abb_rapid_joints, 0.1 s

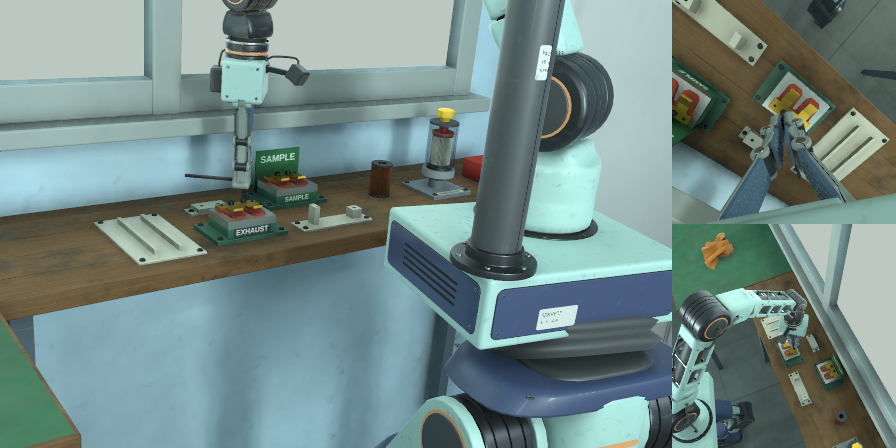R joints -32 28 0 108 -1 44 -34, 428 249 88, 1 0 -100, -92 40 -1, 4. Torso joints 316. Camera -705 610 454, 85 -40 -35, -39 -92 8
MoveAbsJ [-32.1,27.9,0.2,107.6,-0.6,44.4,-33.8], vmax, fine, tool0;
g_MoveTo 4.0;
Set_torso [316.0];

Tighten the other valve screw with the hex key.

MoveAbsJ [-37.2,28.2,-6.4,107.4,3.9,44.6,-8.2], vmax, fine, tool0;
g_MoveTo 0.0;
